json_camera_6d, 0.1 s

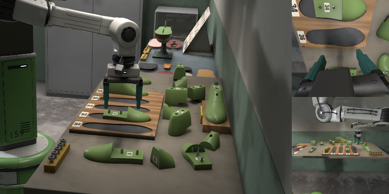R -73 21 1420, -5 95 31, 99 2 11, 88. Base. Camera 566, 5 -95 -31
{"arm": {"position": [-0.073, 0.021, 1.420], "rotation": [-0.096, -0.313, 0.945, 0.994, 0.015, 0.106], "gripper": 0.088}, "base": [0.000, 0.000, 0.000]}

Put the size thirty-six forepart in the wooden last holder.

{"arm": {"position": [-0.074, 0.032, 1.390], "rotation": [0.224, -0.291, 0.930, 0.973, 0.113, -0.199], "gripper": 0.088}, "base": [0.000, 0.000, 0.000]}
